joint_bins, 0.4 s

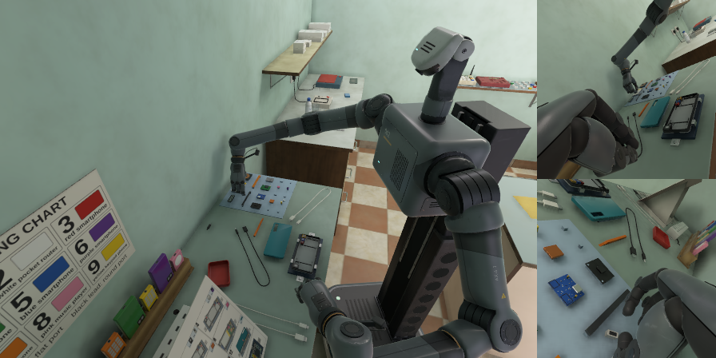R joints 49 48 -46 48 106 -75 -89, 619 -341 854, 0 -1 -100, 11 99 -1, 10, tips 18 28 108, 26 65 109, 6 44 75, -13 40 67. L joints -11 38 16 98 -78 86 104, 408 284 981, 8 -43 -90, -34 84 -43, 0, tips 16 -41 123, 24 -52 125, 6 -51 124, -13 -52 121. Torso joints 724. Base. Camera 530 687 1687, -3 -80 -60, -100 6 -3

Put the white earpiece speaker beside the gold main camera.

129 125 128 122 127 128 125 27 128 128 128 128 128 128 128 128 128 128 128 128 128 128 128 128 128 128 129 0 128 128 128 128 128 128 128 128 128 128 128 128 126 128 128 128
